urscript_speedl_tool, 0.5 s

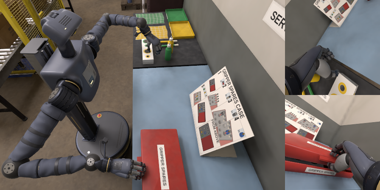R -40 793 203, 70 71 2, 70 -68 -22, 27, tips 14 25 124, 21 66 125, 4 67 126, -13 67 122, -28 69 109. L 54 738 1004, 0 100 0, -85 1 53, 48, tips 15 -15 124, 21 -78 125, 4 -78 125, -13 -79 122, -28 -81 109. Base. Camera 880, -3 78 63, 100 4 0

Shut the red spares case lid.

speedl(in_tool([-0.003, -0.015, 0.012, -0.02, 0.00, -0.01]), a=5) # right
rq_move(221) # right
set_thumb([0.001, 0.003, 0.001]) # right
set_index([0.000, 0.000, 0.000]) # right
set_middle([0.000, 0.000, -0.002]) # right
set_ring([0.000, 0.000, 0.000]) # right
set_little([0.000, 0.000, 0.000]) # right
speedl(in_tool([0.000, 0.000, 0.000, 0.00, 0.00, 0.00]), a=5) # left
rq_move(127) # left
set_thumb([0.000, 0.000, 0.000]) # left
set_index([0.000, 0.000, 0.000]) # left
set_middle([0.000, 0.000, 0.000]) # left
set_ring([0.000, 0.000, 0.000]) # left
set_little([0.000, 0.000, 0.000]) # left
set_base([0.000, 0.000, 0.000])
